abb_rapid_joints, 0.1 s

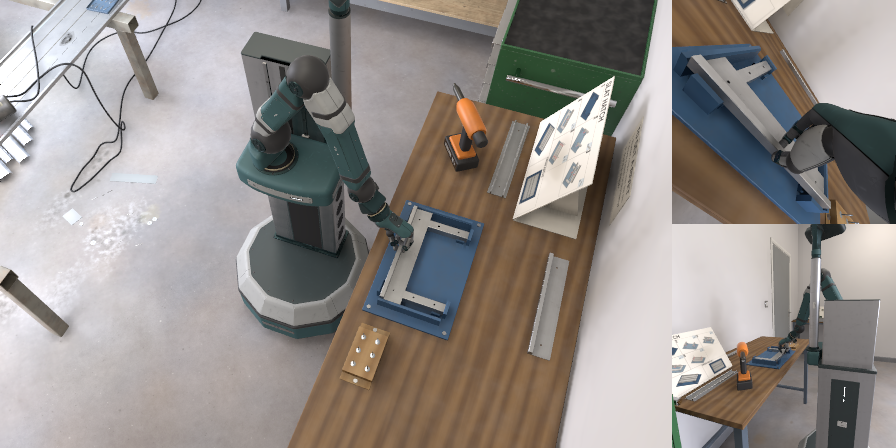R joints -75 22 139 -23 -18, 170 426 50, 21 6 -98, 2 100 6, 0, tips 15 41 123, 16 62 124, 6 45 63. Torso joints 587. Base. Camera 1006 600 1542, -48 -21 -85, -35 93 -3
MoveAbsJ [-74.9,21.5,139.2,-22.6,-17.7], vmax, fine, tool0;
g_MoveTo 0.0;
Set_thumb [15.0,40.9,123.4];
Set_index [15.8,61.9,124.3];
Set_middle [6.5,44.6,62.9];
Set_torso [587.0];
Set_base [0.0,0.0,0.0];

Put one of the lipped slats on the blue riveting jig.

MoveAbsJ [-74.8,21.0,139.8,-22.8,-18.0], vmax, fine, tool0;
Set_thumb [17.1,59.1,116.0];
Set_index [19.1,42.1,116.4];
Set_middle [6.4,44.7,63.4];
Set_base [-0.2,0.0,0.0];
